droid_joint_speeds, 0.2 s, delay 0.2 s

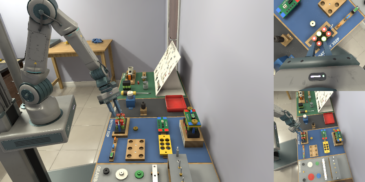R joints 23 18 30 142 -81 32 130, 425 -60 80, 27 -36 -89, -78 -63 2, 27. Torso joints 489. Base. Camera 439 -854 623, 11 87 -48, 99 -16 -6

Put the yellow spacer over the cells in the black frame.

[0.07, 0.23, -0.14, -0.44, 0.31, 0.27, -0.15, 0.82, 0.000, 0.000, 0.000, 0.00]
